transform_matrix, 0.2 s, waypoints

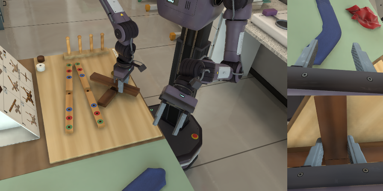R 431 -47 872, 0 -1 -100, 97 25 0, 39. L 639 307 1042, 81 16 -57, 41 -84 35, 60. Base. Camera 1167 566 1674, -62 -42 -66, -62 78 9
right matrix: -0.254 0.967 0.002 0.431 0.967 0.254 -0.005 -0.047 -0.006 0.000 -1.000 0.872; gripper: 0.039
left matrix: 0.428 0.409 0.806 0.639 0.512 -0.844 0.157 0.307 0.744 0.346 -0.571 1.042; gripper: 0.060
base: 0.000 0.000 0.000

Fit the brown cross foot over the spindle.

right matrix: -0.254 0.967 -0.003 0.431 0.967 0.254 0.000 -0.047 0.001 -0.003 -1.000 0.864; gripper: 0.000
left matrix: 0.429 0.423 0.798 0.639 0.520 -0.838 0.165 0.306 0.739 0.344 -0.579 1.042
base: 0.000 0.001 0.000
